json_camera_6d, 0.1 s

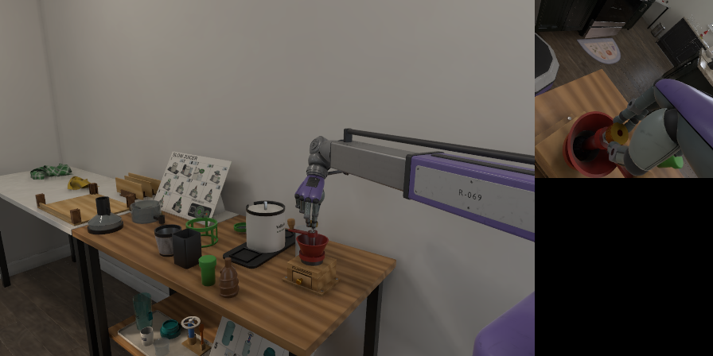R 135 130 1102, -5 96 27, -38 23 -90, 21, tips 15 28 122, 24 63 123, 7 63 122, -8 28 64, -17 31 56. Base. Camera 596, -1 -97 -25
{"arm": {"position": [0.135, 0.130, 1.102], "rotation": [0.925, 0.146, -0.351, -0.377, 0.227, -0.898], "gripper": 0.021, "thumb": [0.015, 0.028, 0.122], "index": [0.024, 0.063, 0.123], "middle": [0.007, 0.063, 0.122], "ring": [-0.008, 0.028, 0.064], "little": [-0.017, 0.031, 0.056]}, "base": [0.000, 0.000, 0.000]}

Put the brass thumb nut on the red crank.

{"arm": {"position": [0.134, 0.133, 1.104], "rotation": [0.926, 0.130, -0.355, -0.377, 0.231, -0.897], "gripper": 0.006, "thumb": [0.017, 0.043, 0.117], "index": [0.023, 0.055, 0.121], "middle": [0.006, 0.058, 0.120], "ring": [-0.009, 0.028, 0.063], "little": [-0.016, 0.031, 0.057]}, "base": [0.000, 0.000, 0.000]}
